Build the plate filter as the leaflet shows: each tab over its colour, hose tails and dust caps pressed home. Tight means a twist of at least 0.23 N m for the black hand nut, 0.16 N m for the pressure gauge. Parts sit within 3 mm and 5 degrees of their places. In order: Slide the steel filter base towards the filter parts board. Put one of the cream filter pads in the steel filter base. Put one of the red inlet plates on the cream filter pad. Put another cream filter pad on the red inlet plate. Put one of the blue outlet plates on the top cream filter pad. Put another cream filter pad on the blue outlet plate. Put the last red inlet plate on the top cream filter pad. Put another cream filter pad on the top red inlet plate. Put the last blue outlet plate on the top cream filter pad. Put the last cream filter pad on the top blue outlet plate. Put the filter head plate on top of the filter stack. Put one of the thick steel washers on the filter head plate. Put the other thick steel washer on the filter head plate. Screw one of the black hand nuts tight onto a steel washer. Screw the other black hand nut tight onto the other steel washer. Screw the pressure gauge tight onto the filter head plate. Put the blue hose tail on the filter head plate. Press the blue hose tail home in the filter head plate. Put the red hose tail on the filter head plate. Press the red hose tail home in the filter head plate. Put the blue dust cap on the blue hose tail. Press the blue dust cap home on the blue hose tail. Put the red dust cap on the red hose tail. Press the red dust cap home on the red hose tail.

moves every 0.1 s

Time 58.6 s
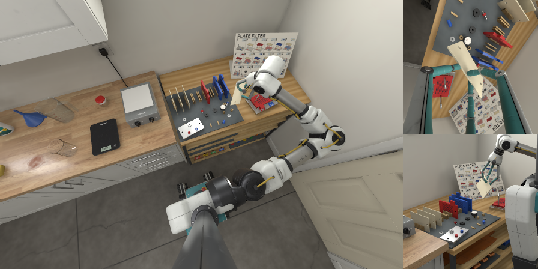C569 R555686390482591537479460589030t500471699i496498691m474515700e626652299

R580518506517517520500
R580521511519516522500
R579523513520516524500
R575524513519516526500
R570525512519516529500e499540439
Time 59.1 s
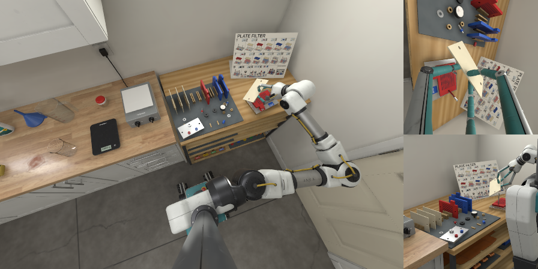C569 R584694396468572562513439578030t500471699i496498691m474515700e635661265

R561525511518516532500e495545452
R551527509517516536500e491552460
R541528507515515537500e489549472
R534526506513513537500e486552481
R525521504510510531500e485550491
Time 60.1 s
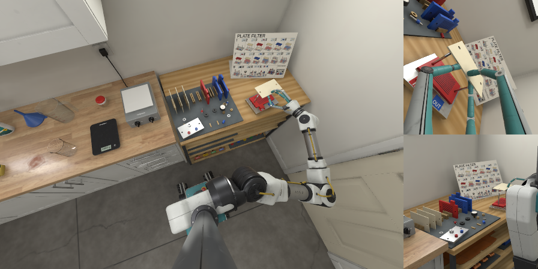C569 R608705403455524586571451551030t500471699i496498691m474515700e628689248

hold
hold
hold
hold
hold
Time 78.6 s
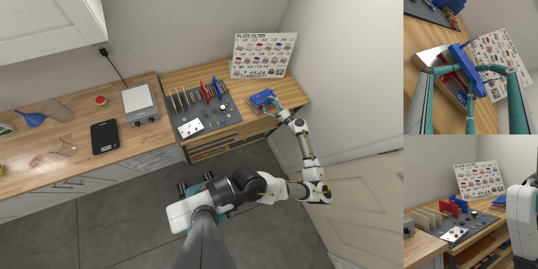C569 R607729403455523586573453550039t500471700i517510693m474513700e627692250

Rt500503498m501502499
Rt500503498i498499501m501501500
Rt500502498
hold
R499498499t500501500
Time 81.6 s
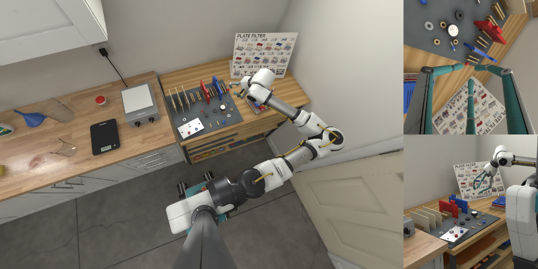C569 R543700405475584548471446579037t500471700i515509699m475514699e623654305

R413493510489484484500e435483585
R412495507487485484500
R412497505486485485500
R411499503486486486500
R411500502486486487500
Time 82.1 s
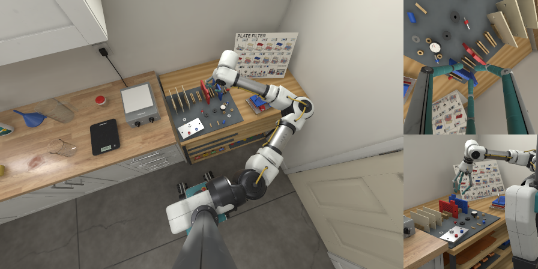C569 R511699407486595528446469578037t500471700i515509699m475514699e595647336

R411501502486485488500e404485548
R412503502485485489500e398487540
R415507502486485490500e397491531
R421511501487486491500e399496522
R436513500490489493500e416500513
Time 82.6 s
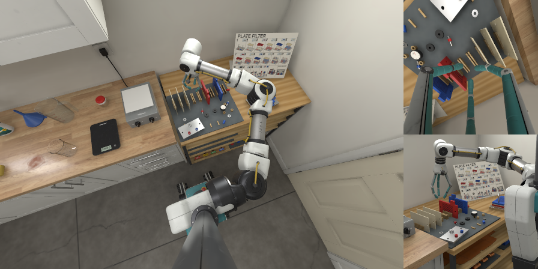C569 R479702408497600507428493569037t500471700i515509699m475514699e557642351

R454511499493492495500
R474507499
hold
R496501499500499500500
hold
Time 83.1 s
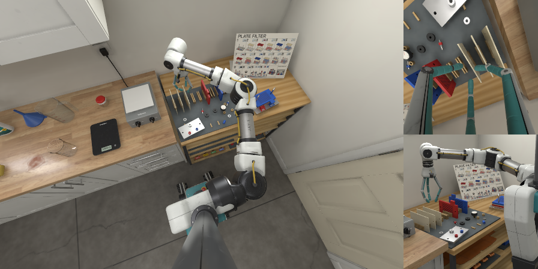C569 R468705408502600500423501564037t500471700i515509699m475514699e542642353

hold
hold
hold
hold
R500499498
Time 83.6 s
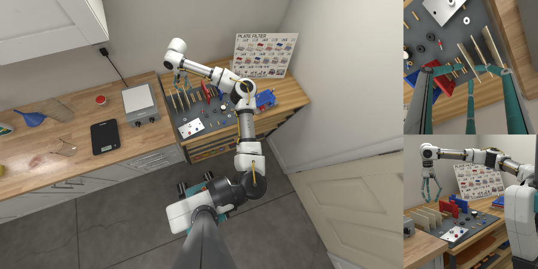C569 R468705408502600500423501564037t500471700i515509699m475514699e541642353

hold
hold
R500507498
R500516499
R500529499
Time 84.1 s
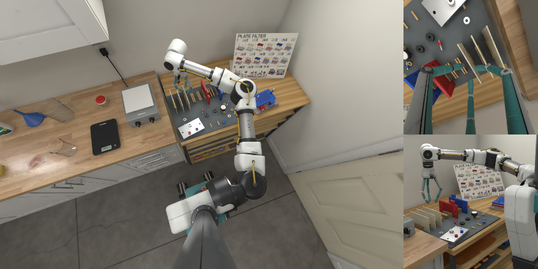C569 R468707407502600500423501564037t500471700i515509699m475514699e542643353

R500538500
R499540499
R498536498
R497524498
R496513497
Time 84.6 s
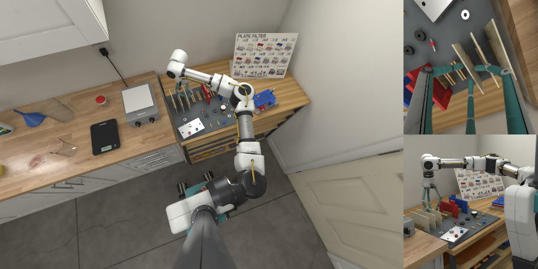C569 R468720408502600500423501564037t500471700i515509699m475514699e542651354

hold
R497501498
hold
hold
hold
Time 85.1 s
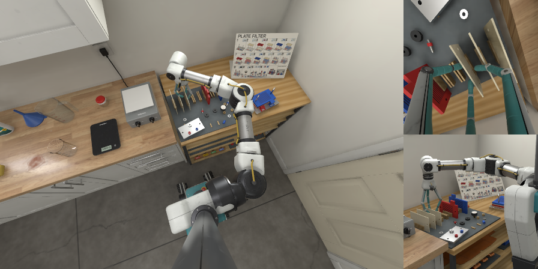C569 R467723407502600500423501564037t500471700i515509699m475514699e542652354

Ri477487490
hold
Ri479488489
Ri483490489
Ri479488486m502502500
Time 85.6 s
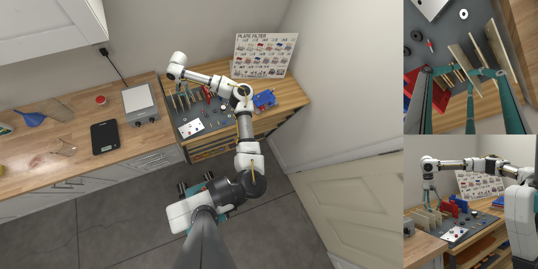C569 R467723407502600501423501564029t500470700i497498691m474513699e542652354

R500498498500501500500t500503499m503503500
Rt500504499m504505500
Rt500506499m505506500
Rt500507499m506506500
hold
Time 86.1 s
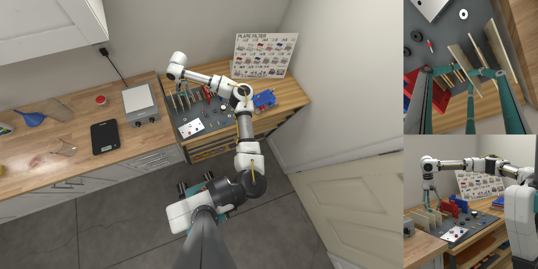C569 R467723407502600500423501564029t500471700i497498691m474515700e542652354

hold
hold
hold
R499493499e497494500
R500486499
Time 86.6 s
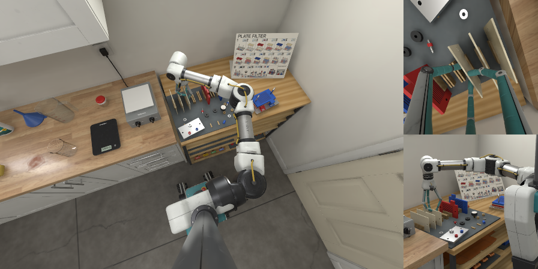C569 R467723407502600500423501564029t500471700i497499691m474515700e542651354

R500469498502500501500
R500452497504500502500
R500436496507500504500
R502426495508500505500
R511427493509502505500t500499500m504499499e529470494
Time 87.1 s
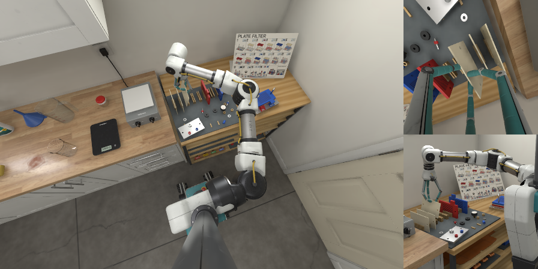C569 R467706407499600506423495564030t500472699i495499690m473515700e546643353

R521434490509504505500t500498500m506499498e538472491
R539451485508508505500t500498500m508500497
R554466481506511505500t500501500m512504497
R568481477505514506500t500504499m514507497
R577489474504516506500t500507499m516510498
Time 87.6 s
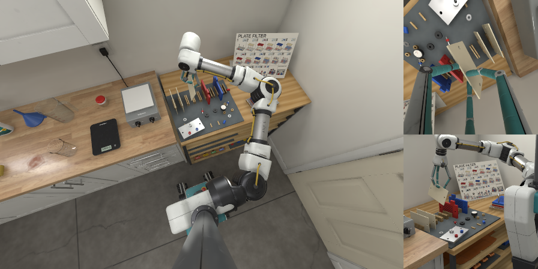C569 R482686403493598518431482570032t500468700i495496690m474512698e566636348

R581494473503517506500
R583495472502517506500e582510460
R582496472502517506500
R582496471502517506500
R582497472502517506500
